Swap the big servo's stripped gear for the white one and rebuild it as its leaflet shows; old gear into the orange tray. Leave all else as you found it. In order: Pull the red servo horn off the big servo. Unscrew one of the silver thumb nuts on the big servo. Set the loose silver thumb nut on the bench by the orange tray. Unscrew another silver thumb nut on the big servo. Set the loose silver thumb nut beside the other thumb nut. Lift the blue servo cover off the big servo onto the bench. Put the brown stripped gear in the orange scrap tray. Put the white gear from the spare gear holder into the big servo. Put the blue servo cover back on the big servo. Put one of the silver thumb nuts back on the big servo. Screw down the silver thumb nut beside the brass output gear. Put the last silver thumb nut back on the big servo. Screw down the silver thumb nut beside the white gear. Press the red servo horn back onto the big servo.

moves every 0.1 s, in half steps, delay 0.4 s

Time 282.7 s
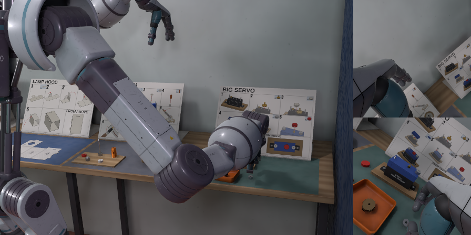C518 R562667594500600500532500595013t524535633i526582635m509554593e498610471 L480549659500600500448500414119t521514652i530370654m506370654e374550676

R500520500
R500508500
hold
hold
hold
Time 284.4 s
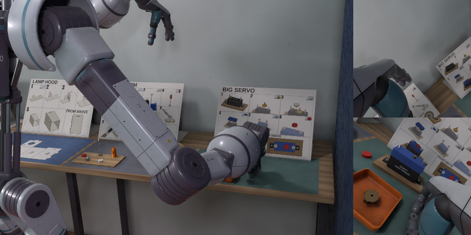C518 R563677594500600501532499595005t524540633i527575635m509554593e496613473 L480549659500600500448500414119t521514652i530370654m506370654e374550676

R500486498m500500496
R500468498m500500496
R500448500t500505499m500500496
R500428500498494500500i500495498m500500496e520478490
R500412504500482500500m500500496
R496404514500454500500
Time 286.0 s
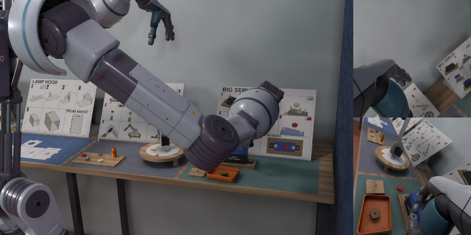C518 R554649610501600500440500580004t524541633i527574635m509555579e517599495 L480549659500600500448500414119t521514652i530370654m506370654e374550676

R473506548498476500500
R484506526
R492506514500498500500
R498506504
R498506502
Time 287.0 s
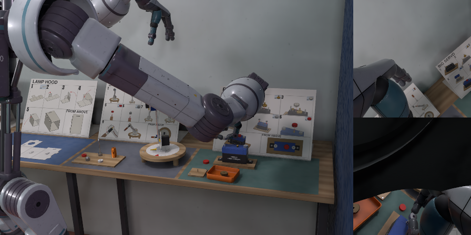C518 R542651633500600500402500522004t524541633i527574635m509556579e518596534 L480549659500600500448500414119t521514652i530370654m506370654e374550676

R502528502
R500528502
R500516502
R500510500
R500510498
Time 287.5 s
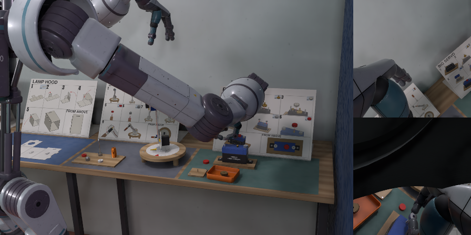C518 R542651633500600500402500522004t524541633i527574635m509556579e518596535 L480549659500600500448500414119t521514652i530370654m506370654e374550676

R500508500
R500508500
hold
hold
R502502498500544500500t502506498i501494497
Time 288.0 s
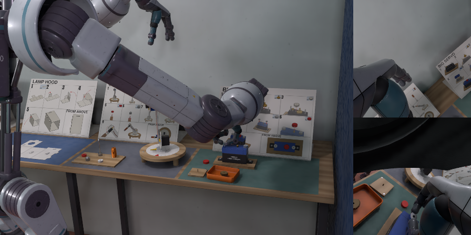C518 R542657633500600500402500522004t524541633i527574635m509556579e517597536 L480549659500600500448500414119t521514652i530370654m506370654e374550676

R502502498500590498500t502507498i501493497
R502500494500612500500
R504496494502612500500
R502496496502606500500e459550400
R502496496502602498500
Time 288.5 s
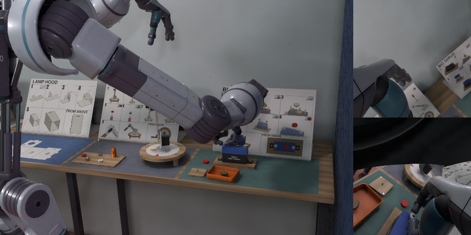C518 R542658633500600500405500532003t524541633i527573635m509556579e516598533 L480549659500600500448500414119t521514652i530370654m506370654e374550676

R500496496502600498500e445550435
R500496496502598498500
R500498496502598498500e428558477
R500500498502600496500
R498500498500604496500t501507497i502492496
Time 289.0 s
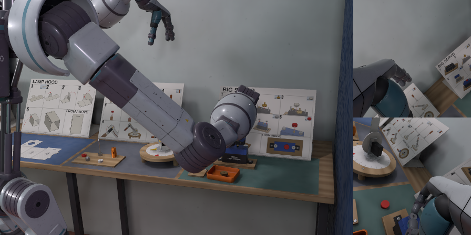C518 R543657633500600498471502596003t524541633i527574635m509556579e509610508 L480549659500600500448500414119t521514652i530370654m506370654e374550676

R498498498498608496500
R496498498498610496500
R496498498498612496500
R496498500496614496500
R496498502494614496500e432510629
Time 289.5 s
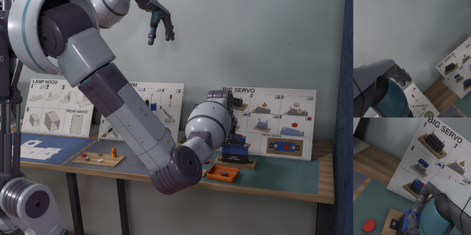C518 R543657632498600500556501583003t525541633i527573635m509556579e490625505 L480549659500600500448500414119t521514652i530370654m506370654e374550676

R494498502494614496500e454492631
R496498502494612496500
R496500504494600498500
R496498504496560498500
R498500504496522498500
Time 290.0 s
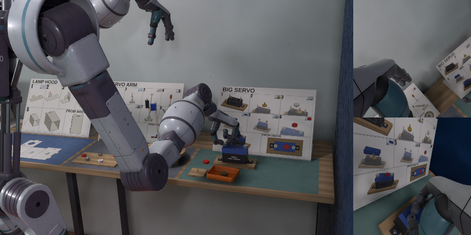C518 R542656631498600502600502499003t524541633i528572635m509556579e467635530 L480549659500600500448500414119t521514652i530370654m506370654e374550676

R500500502
hold
Rt501505498i500495497
R500498502t500501500i500499500
R502496502500486500500t500499500i500501500
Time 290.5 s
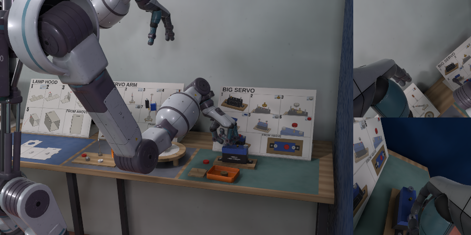C518 R541656631500600501578501438003t524541633i528573635m509556579e460631553 L480549659500600500448500414119t521514652i530370654m506370654e374550676

R504498500500446500500e523516434
R506502498500408502500t500498500i500501500
R504502496502390502500t500498500i500502500m500500501e550518363
R504498498504386502500t500496500i499505500m500499504
R504500500504384502500
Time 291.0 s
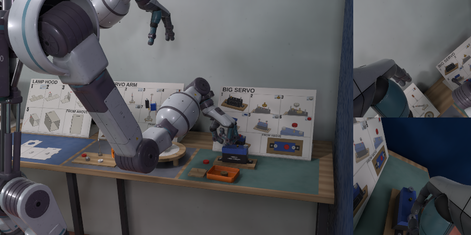C518 R541656631500600500580500440003t524541633i527573636m509556579e460631552 L480549659500600500448500414119t521514652i530370654m506370654e374550676

R504502502504384502500t500498500m500499507e584472373
R504500502504386504500m500500507
R504498502506386504500t501501500m500500507
R502498502506390506500m500500505
R502498502506394506500t500501500
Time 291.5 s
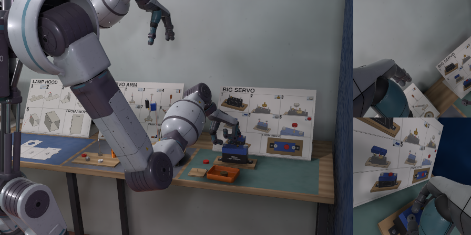C518 R542656631500600498596500527009t524537633i526578635m509555582e473633522 L480549659500600500448500414119t521514652i530370654m506370654e374550676

R502498502504400506500m500500502
R502498504504404506500e570440511
R498498506504402506500e574432531
R498498506502398506500e583416547
R504496502502396504500
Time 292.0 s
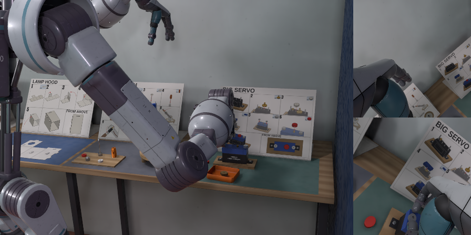C518 R542656632502600498530501595009t524538633i526579635m509554591e499618501 L480549659500600500448500414119t521514652i530370654m506370654e374550676

R502498502500394504500
R496502502500390504500
R494500504500388504500
R496498502498402504500
R498498502496444502500
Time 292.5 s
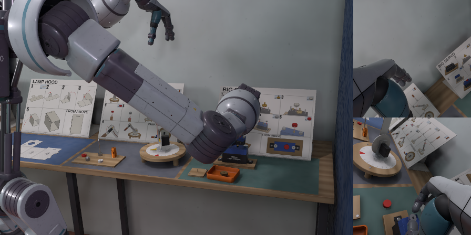C518 R542656633502600500445501583009t524538633i526579635m509554593e518600510 L480549659500600500448500414119t521514652i530370654m506370654e374550676

hold
hold
hold
hold
hold
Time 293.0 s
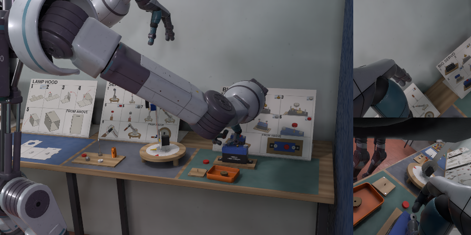C518 R542657633500600501401500516009t524538633i526579635m509554593e520593535 L480549660500600500448500414119t521514652i530370654m506370654e374550676

R498502502
hold
hold
R500500500
hold
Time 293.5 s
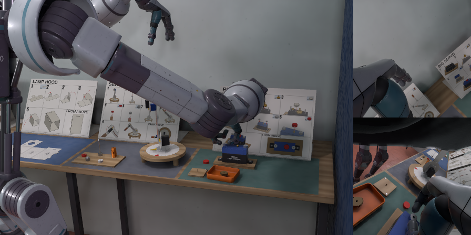C518 R542657633500600500401500516009t524538633i526579635m509554593e520593536 L480549659500600500448500414119t521514652i530370654m506370654e374550676

Ri500499500
Rt500504500i500495500
hold
Rt500504500i500495500
Rt500498500i500495500
Rt501501498i501497498
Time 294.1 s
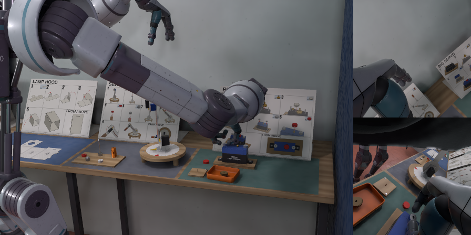C518 R541657633500600500401500516008t524538633i526579635m509554593e520593536 L480549659500600500448500414119t521514652i530370654m506370654e374550676

Rt501506497i501495497m500500497
Rt501508496i501495496m500499496
R502500500500502500500t500504499i500498499m500500496
R502500500500536500500m500500496
R502502500500578498500m500500496
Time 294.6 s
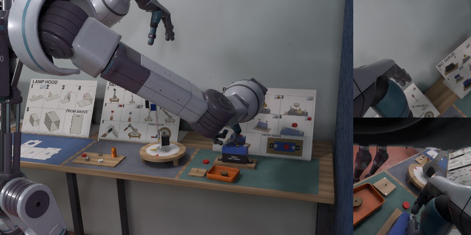C518 R541657633500600500401500516005t524539633i527573636m509554593e520593536 L480549659500600500448500414119t521514652i530370654m506370654e374550676

R504502498500604498500t501502499i500498499m500500496e495532382
R504502496502610500500m500500496
R504502496504608500500m500501498
R500502496504604500500m500501501e465542400
R500502498502600500500e431572431
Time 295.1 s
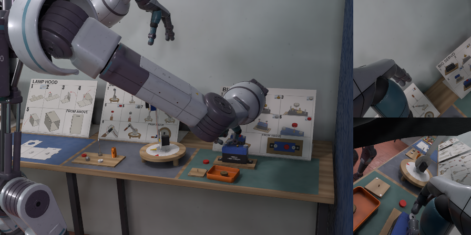C518 R542657633500600499408501540003t523540632i527573635m509554586e520595529 L480549659500600500448500414119t521514652i530370654m506370654e374550676

R500502496502596498500t501502500m500500503e421578451
R500504496502594498500t501503500
R498504496500594496500e430562483
R498504496500598496500
R498504498500604496500
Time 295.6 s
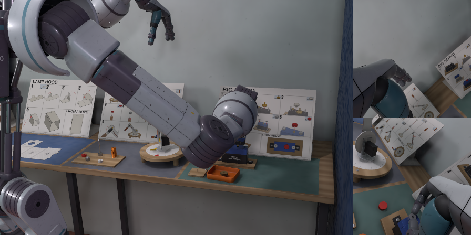C518 R543657633499600498478501597003t523540632i527573635m509555584e513606504 L480549659500600500448500414119t521514652i530370654m506370654e374550676

R498502498498610496500i501497499
R496504498496614496500
R496504500496614496500
R494502500496614496500
R494502502494616496500e436510631
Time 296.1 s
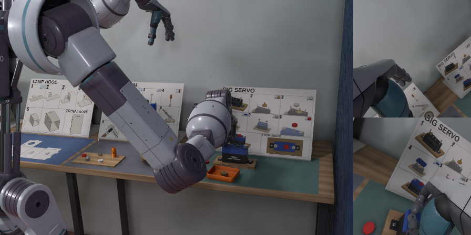C518 R543657632498600500560501580003t523541632i527573635m509555586e493623503 L480549659500600500448500414119t521514652i530370654m506370654e374550676

R494502502494616498500e454492635
R494502504494614498500
R494502504494586498500
R496502504494544498500
hold
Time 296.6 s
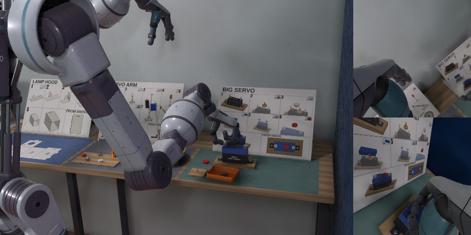C518 R542657631498600502600502492003t523541633i528573635m509555586e470634530 L480549659500600500448500414119t521514652i530370654m506370654e374550676

hold
R500500500i500497499
R500498502498492500500t500501500i500499500
R502498502498454500500t499500500i500501500e523510444
R504498500500414500500t499499500
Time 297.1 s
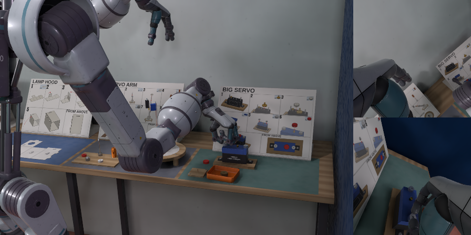C518 R541656631500600501578501437002t523541632i527574635m509555586e463630551 L480549659500600500448500414119t521514652i530370654m506370654e374550676

R504500496502392500500t500498500i500501500
R504500496504386502500t500498500i500502500e562502359
R504500500504384502500t500496500i499504500m500500501
R504500502504384502500t500498500m500500504
R502500504504384504500m500500505
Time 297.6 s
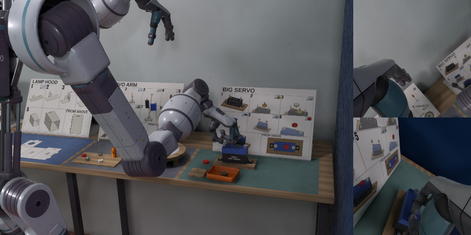C518 R542656632500600499593500464003t523541633i527574635m509555586e468632541 L480549660500600500448500414119t521514652i530370654m506370654e374550676

R502500502504386504500t501500500m500500504
R504498502506392506500m500500503
R504498502506398506500t501500501
R504498504504402506500
R502498504504406506500
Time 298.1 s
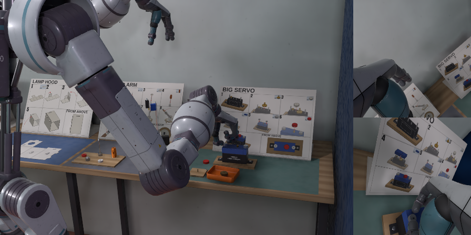C518 R542657632501600497580501560008t523538633i526578635m509554590e487627509 L480549659500600500448500414119t521514652i530370654m506370654e374550676

R500496506504408506500e572428523
R498498504502406504500e576418537
R502496502502404504500
R500500502500400506500
R496502504500396506500
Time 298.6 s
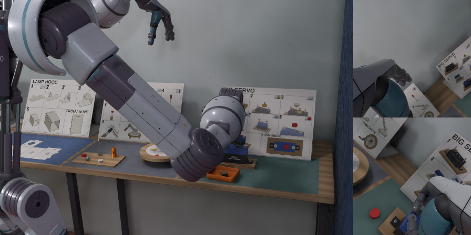C518 R542657632502600499502501600008t524538633i526579635m509554593e509609500 L480549659500600500448500414119t521514652i530370654m506370654e374550676

R496500506500390502500
R496500504498388502500
R496498504498418502500
R498496502496462502500
R500498498496490500500
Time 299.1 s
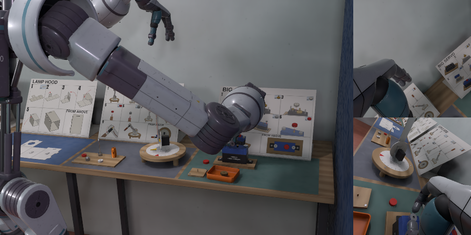C518 R542657633501600500425500566008t524538634i526579635m509554593e521596517 L480549659500600500448500414119t521514652i530370654m506370654e374550676

hold
Rt500501500
Rt500504500i501496500
Rt500505500
Rt499501500i500495500
